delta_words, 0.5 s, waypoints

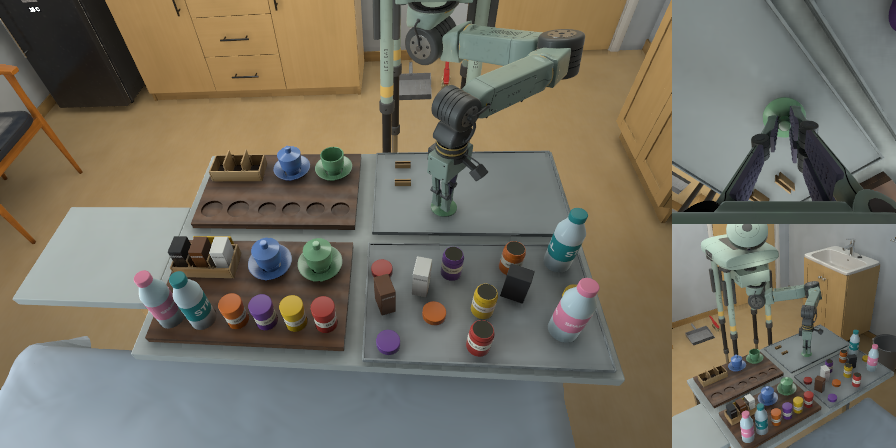R 175 761 711, 0 100 0, -74 0 -68, 14. Base. Camera 804, -8 76 65, 100 10 0

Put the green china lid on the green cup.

R left 5 up 51 away 3 close 5 B500500500
